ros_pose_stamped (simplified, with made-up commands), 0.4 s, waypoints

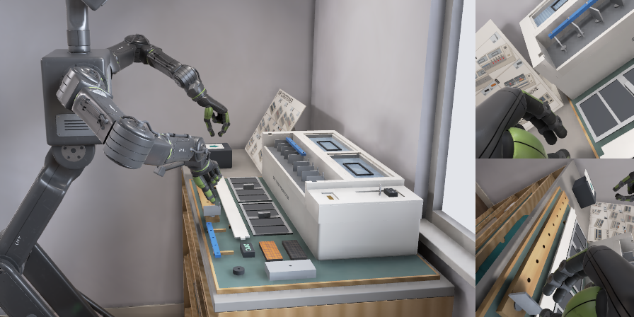R 381 -146 84, 41 6 -91, 1 100 7, 13, tips 15 32 124, 24 61 125, 7 61 125, -10 40 66, -21 39 60. L 445 258 182, 0 0 -100, -100 -1 0, 11, tips 15 -34 124, 23 -60 125, 6 -60 125, -10 -40 66, -21 -40 59. Base. Camera 196 -1763 639, 15 95 -26, 99 -16 1
right_pose: {position: {x: 0.3808, y: -0.1459, z: 0.0837}, orientation: {x: 0.011, y: 0.977, z: 0.035, w: 0.209}}
right_gripper: {position: 0.0134}
right_thumb: {thumb_x: 0.0149, thumb_y: 0.0325, thumb_z: 0.1241}
right_index: {index_x: 0.0238, index_y: 0.0610, index_z: 0.1251}
right_middle: {middle_x: 0.0066, middle_y: 0.0607, middle_z: 0.1249}
right_ring: {ring_x: -0.0096, ring_y: 0.0399, ring_z: 0.0660}
right_little: {little_x: -0.0212, little_y: 0.0386, little_z: 0.0597}
left_pose: {position: {x: 0.4452, y: 0.2577, z: 0.1818}, orientation: {x: -0.709, y: 0.705, z: -0.002, w: 0.001}}
left_gripper: {position: 0.0114}
left_thumb: {thumb_x: 0.0152, thumb_y: -0.0337, thumb_z: 0.1243}
left_index: {index_x: 0.0234, index_y: -0.0599, index_z: 0.1251}
left_middle: {middle_x: 0.0065, middle_y: -0.0602, middle_z: 0.1253}
left_ring: {ring_x: -0.0096, ring_y: -0.0403, ring_z: 0.0660}
left_little: {little_x: -0.0215, little_y: -0.0395, little_z: 0.0593}
base: {forward: 0.0000, left: 0.0000, turn_left: 0.000}

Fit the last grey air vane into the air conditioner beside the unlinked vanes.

right_pose: {position: {x: 0.3795, y: -0.1453, z: 0.0747}, orientation: {x: 0.011, y: 0.977, z: 0.035, w: 0.209}}
right_gripper: {position: 0.0137}
right_thumb: {thumb_x: 0.0149, thumb_y: 0.0326, thumb_z: 0.1240}
right_index: {index_x: 0.0239, index_y: 0.0615, index_z: 0.1251}
right_middle: {middle_x: 0.0067, middle_y: 0.0609, middle_z: 0.1249}
right_ring: {ring_x: -0.0097, ring_y: 0.0399, ring_z: 0.0658}
right_little: {little_x: -0.0208, little_y: 0.0387, little_z: 0.0594}
left_pose: {position: {x: 0.4455, y: 0.2577, z: 0.1817}, orientation: {x: -0.709, y: 0.705, z: -0.002, w: 0.000}}
left_gripper: {position: 0.0115}
left_thumb: {thumb_x: 0.0153, thumb_y: -0.0343, thumb_z: 0.1239}
left_index: {index_x: 0.0232, index_y: -0.0593, index_z: 0.1255}
left_middle: {middle_x: 0.0060, middle_y: -0.0597, middle_z: 0.1251}
left_ring: {ring_x: -0.0096, ring_y: -0.0404, ring_z: 0.0657}
left_little: {little_x: -0.0215, little_y: -0.0396, little_z: 0.0591}
